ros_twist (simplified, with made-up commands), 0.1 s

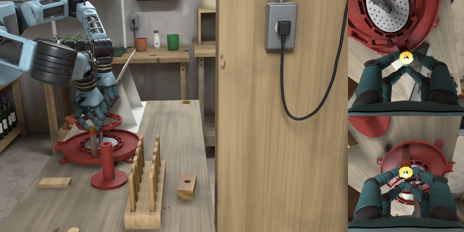R 344 -83 137, 9 17 -98, -89 46 0, 20, tips 17 -18 130, 19 18 130, -19 3 130, -19 -6 130. L 390 124 134, 0 0 -100, -76 64 0, 19, tips 19 18 130, 19 -17 130, -19 -4 131, -19 5 131. Base. Camera 387 -1365 596, 16 93 -33, 98 -18 -3

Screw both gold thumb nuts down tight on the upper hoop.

right_twist: {linear: {x: 0.000, y: 0.000, z: 0.000}, angular: {x: 0.00, y: 0.00, z: 0.00}}
right_gripper: {position: 0.005}
right_thumb: {thumb_x: 0.000, thumb_y: 0.000, thumb_z: 0.000}
right_index: {index_x: 0.000, index_y: 0.000, index_z: 0.000}
right_middle: {middle_x: 0.000, middle_y: 0.000, middle_z: 0.000}
right_ring: {ring_x: 0.000, ring_y: 0.000, ring_z: 0.000}
left_twist: {linear: {x: 0.000, y: 0.000, z: 0.000}, angular: {x: 0.00, y: 0.00, z: 0.00}}
left_gripper: {position: 0.004}
left_thumb: {thumb_x: 0.000, thumb_y: 0.000, thumb_z: 0.000}
left_index: {index_x: 0.000, index_y: 0.000, index_z: 0.000}
left_middle: {middle_x: 0.000, middle_y: 0.000, middle_z: 0.000}
left_ring: {ring_x: 0.000, ring_y: 0.000, ring_z: 0.000}
cmd_vel: {linear: {x: 0.000, y: 0.000}, angular: {z: 0.00}}
